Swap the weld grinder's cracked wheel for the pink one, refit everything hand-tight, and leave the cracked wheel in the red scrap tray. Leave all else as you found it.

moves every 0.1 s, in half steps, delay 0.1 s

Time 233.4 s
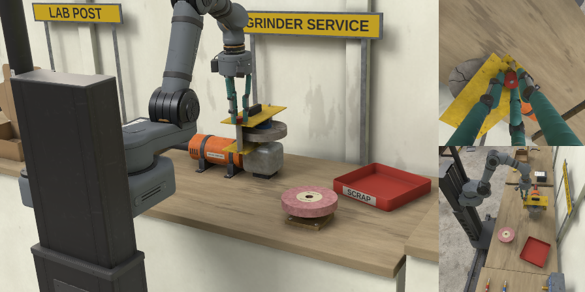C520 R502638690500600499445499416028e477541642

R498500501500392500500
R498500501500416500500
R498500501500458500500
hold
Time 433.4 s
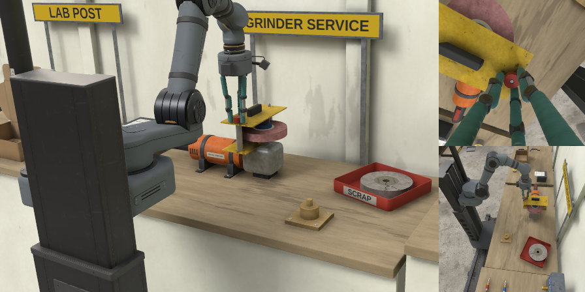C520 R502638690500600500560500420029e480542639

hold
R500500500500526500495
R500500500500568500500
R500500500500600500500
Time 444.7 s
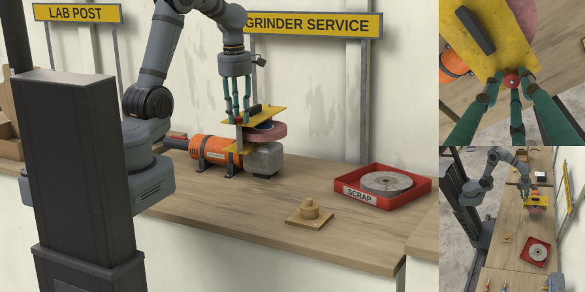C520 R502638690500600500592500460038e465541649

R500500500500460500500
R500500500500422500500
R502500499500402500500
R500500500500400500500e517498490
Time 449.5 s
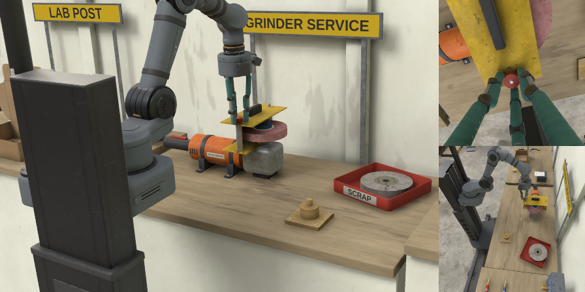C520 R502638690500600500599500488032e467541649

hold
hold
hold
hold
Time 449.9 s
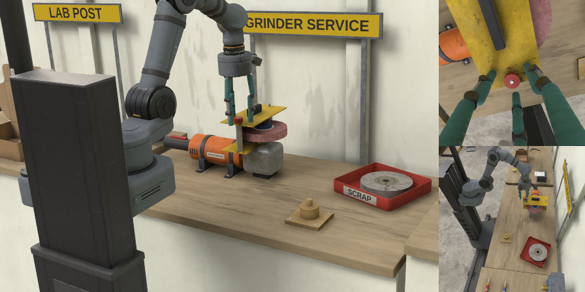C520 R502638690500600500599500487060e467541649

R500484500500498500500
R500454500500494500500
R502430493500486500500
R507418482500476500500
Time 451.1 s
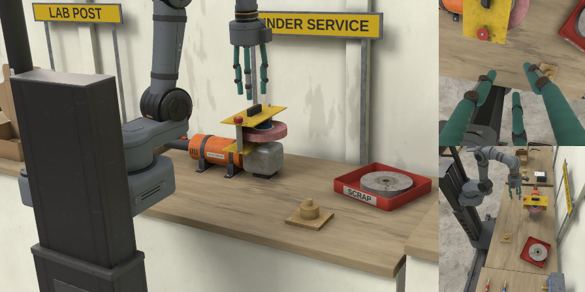C520 R512612664500600501594499535060e466534627

R502500496
hold
hold
hold
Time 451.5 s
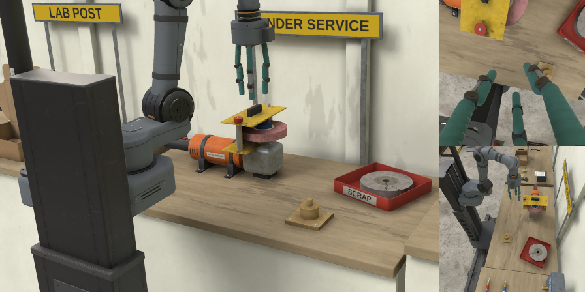C520 R513611661500600500592500538060e467534625

hold
hold
hold
hold
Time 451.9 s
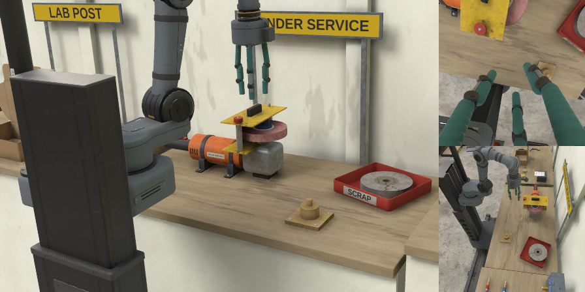C520 R513611661500600500593500538060e467534625

hold
hold
hold
hold
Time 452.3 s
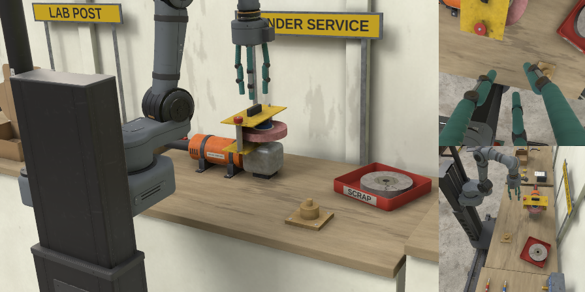C520 R513611661500600500593500538060e467534625

done
